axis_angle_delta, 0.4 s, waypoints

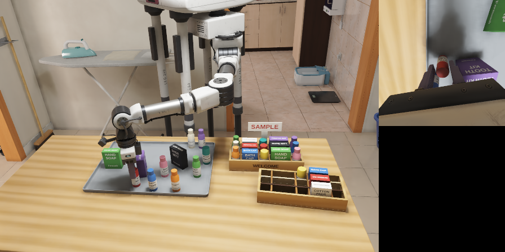R 440 -596 68, 1 -1 -100, -93 36 -1, 36. Base. Camera 1364 -864 759, -76 43 -49, 53 85 -7

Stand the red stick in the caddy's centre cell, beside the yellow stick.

position: 0.0 0.0 0.7; gripper: 2.0
base: 0.0 0.0 0.0
